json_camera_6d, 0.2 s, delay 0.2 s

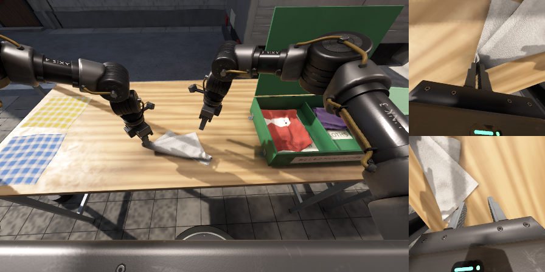R -4 -58 654, -25 56 79, 25 -75 61, 49. L -249 23 645, 0 62 79, 74 53 -42, 7. Base. Head 0 52. Camera 1375, 0 -61 -79
{"right": {"position": [-0.004, -0.058, 0.654], "rotation": [-0.937, -0.347, -0.048, 0.249, -0.755, 0.607], "gripper": 0.049}, "left": {"position": [-0.249, 0.023, 0.645], "rotation": [0.675, -0.580, 0.456, 0.738, 0.532, -0.416], "gripper": 0.007}, "base": [0.000, 0.000, 0.000], "head": [0.000, 0.908]}

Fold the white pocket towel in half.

{"right": {"position": [-0.035, -0.037, 0.692], "rotation": [-0.872, -0.487, 0.048, 0.408, -0.672, 0.618], "gripper": 0.049}, "left": {"position": [-0.249, 0.023, 0.645], "rotation": [0.675, -0.580, 0.456, 0.738, 0.532, -0.416], "gripper": 0.008}, "base": [0.000, 0.000, 0.000], "head": [-0.001, 0.908]}
